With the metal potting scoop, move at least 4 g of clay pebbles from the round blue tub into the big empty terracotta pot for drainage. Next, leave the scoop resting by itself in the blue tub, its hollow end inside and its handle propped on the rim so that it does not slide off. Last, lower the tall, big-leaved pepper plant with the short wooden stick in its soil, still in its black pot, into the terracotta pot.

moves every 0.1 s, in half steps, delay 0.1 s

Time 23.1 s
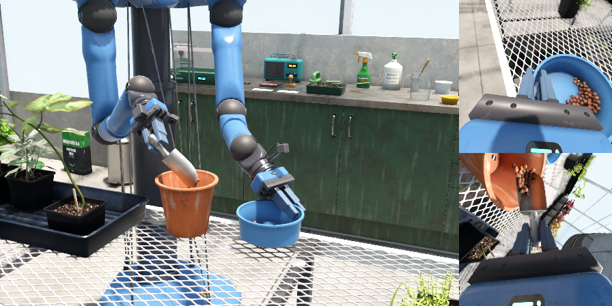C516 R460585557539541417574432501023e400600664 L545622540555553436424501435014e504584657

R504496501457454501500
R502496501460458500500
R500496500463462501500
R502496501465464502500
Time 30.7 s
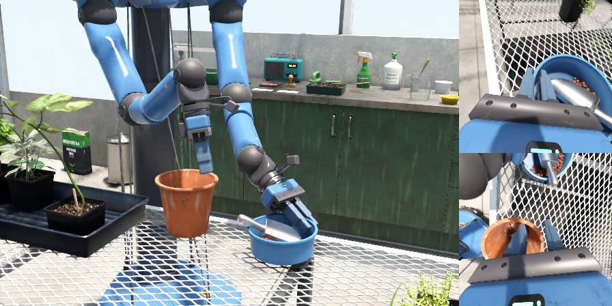C516 R485596544517596476495477403038e433577618 L551626527558552437426501433014e508565637

R426504527489512502500 L500514500
R426504527489512502500 L497510501499500502500
R424502527490512503496 L497506503501500503525
R424502527490512503500 L497502501
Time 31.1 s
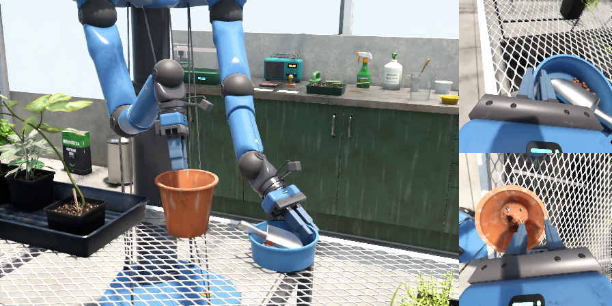C516 R469597551513593467487469406038e424587627 L551629527557553437426501433014e508560634

R424504527490512505495
R426504527490512505500 L500494500
R426502527489514502500 L498486499498500499500
R423502529489514502500 L495474507
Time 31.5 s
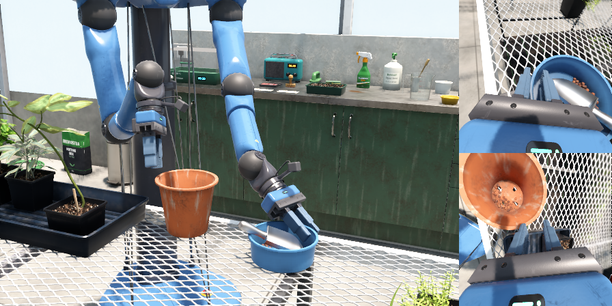C516 R452598557507591459479461410033e415593638 L551629527557553437426501433037e508563635

R423502529490514503497 L489460511
R424502527490514503500 L485448516
R426504527490514503500 L483440522
R431504525490512503500 L493440529500498500500
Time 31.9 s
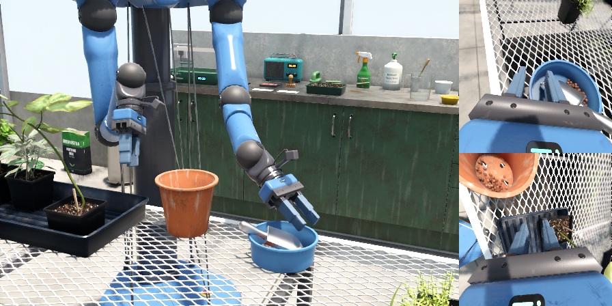C516 R435598563501587451471454416030e407598650 L549619529557553437426500433039e506575646

R440502522493510502500 L509444538498496499500
R459500517496508500500 L540460552494494500500
R475500510497506501500 L570476565491494501500
L588486572489492500500
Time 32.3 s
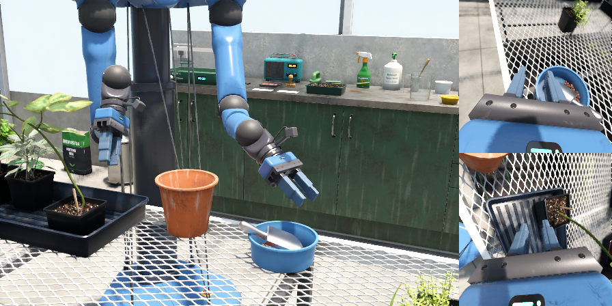C516 R424599568497585447465449421030e403599657 L553609539559552438428498431039e508583657

R497500501 L596488575488492498500
L596490575488490498500
L593488576488490498500
L591488575489490496500
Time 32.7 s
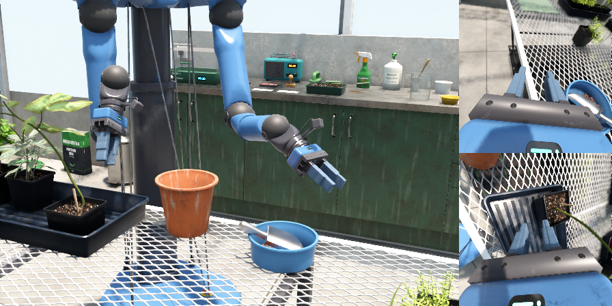C516 R423599568496585447465449421030e402599658 L575607555563546437432492427039e513590669

R500498500 L583490568489490494500
L563492549493494495500
L541494533494496498500
L520498516
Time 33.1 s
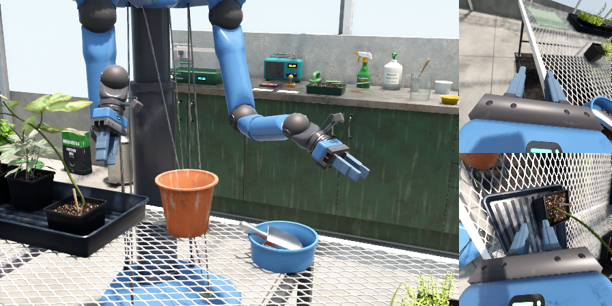C516 R423599568496585447465449421030e402599657 L591605568567540438436489424039e515592675

hold
hold
hold
R500500500
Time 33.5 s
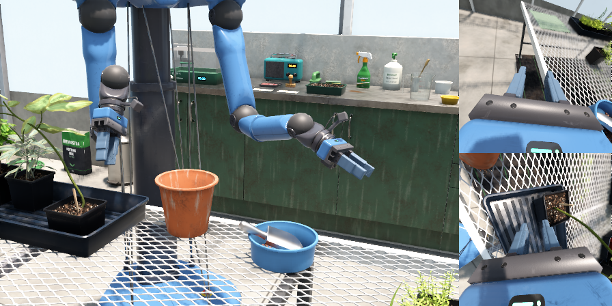C516 R423599568496585447465449421030e402599657 L592605569568539438437489423039e515592676

hold
R500502500
hold
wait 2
R500494500 L500494500
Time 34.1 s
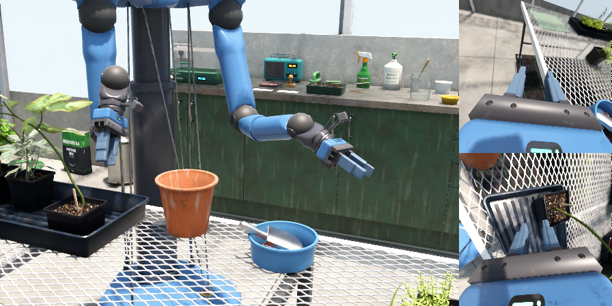C516 R423599568496585447465449421030e402599657 L592605569568539438437489423039e515592676

R500480500e500482500 L500480500e500482500
R500466500e499464504 L500466500e500464500
R500460500e499456504 L500460500e500456500
R499466502e499464504 L499466502e500464500
